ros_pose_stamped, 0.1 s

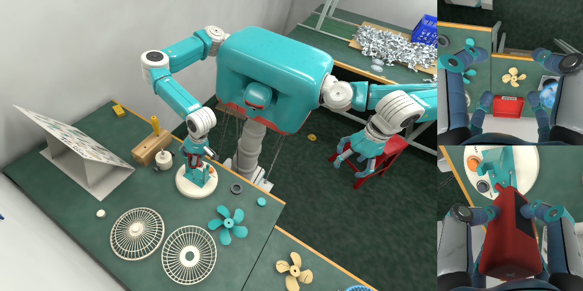R 446 -62 213, -3 -17 -99, 60 -79 12, 35, tips 0 -24 122, 25 0 122, 0 25 122, -24 0 122. L 263 397 367, -1 0 -100, -79 61 0, 72, tips 0 42 123, 43 0 123, 0 -43 123, -43 0 123. Base. Camera 833 255 901, -55 -31 -78, -57 82 8
right_pose: {position: {x: 0.4456, y: -0.0622, z: 0.2131}, orientation: {x: 0.946, y: 0.312, z: -0.040, w: 0.076}}
right_gripper: {position: 0.0353}
right_thumb: {thumb_x: 0.0000, thumb_y: -0.0241, thumb_z: 0.1216}
right_index: {index_x: 0.0247, index_y: 0.0000, index_z: 0.1219}
right_middle: {middle_x: 0.0000, middle_y: 0.0245, middle_z: 0.1219}
right_ring: {ring_x: -0.0242, ring_y: 0.0000, ring_z: 0.1216}
left_pose: {position: {x: 0.2626, y: 0.3969, z: 0.3670}, orientation: {x: 0.440, y: -0.898, z: -0.001, w: 0.005}}
left_gripper: {position: 0.0715}
left_thumb: {thumb_x: 0.0000, thumb_y: 0.0423, thumb_z: 0.1230}
left_index: {index_x: 0.0426, index_y: 0.0000, index_z: 0.1231}
left_middle: {middle_x: 0.0000, middle_y: -0.0426, middle_z: 0.1231}
left_ring: {ring_x: -0.0426, ring_y: 0.0000, ring_z: 0.1231}
base: {forward: 0.0000, left: 0.0000, turn_left: 0.000}

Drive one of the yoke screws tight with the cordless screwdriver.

right_pose: {position: {x: 0.4454, y: -0.0623, z: 0.2087}, orientation: {x: 0.946, y: 0.312, z: -0.041, w: 0.073}}
right_gripper: {position: 0.0207}
right_thumb: {thumb_x: 0.0000, thumb_y: 0.0058, thumb_z: 0.1026}
right_index: {index_x: -0.0168, index_y: 0.0000, index_z: 0.0903}
right_middle: {middle_x: 0.0000, middle_y: -0.0163, middle_z: 0.0900}
right_ring: {ring_x: 0.0162, ring_y: 0.0000, ring_z: 0.0903}
left_pose: {position: {x: 0.2623, y: 0.3967, z: 0.3673}, orientation: {x: 0.440, y: -0.898, z: 0.000, w: 0.005}}
left_gripper: {position: 0.0713}
left_thumb: {thumb_x: 0.0000, thumb_y: 0.0426, thumb_z: 0.1230}
left_index: {index_x: 0.0422, index_y: 0.0000, index_z: 0.1234}
left_middle: {middle_x: 0.0000, middle_y: -0.0422, middle_z: 0.1234}
left_ring: {ring_x: -0.0422, ring_y: 0.0000, ring_z: 0.1234}
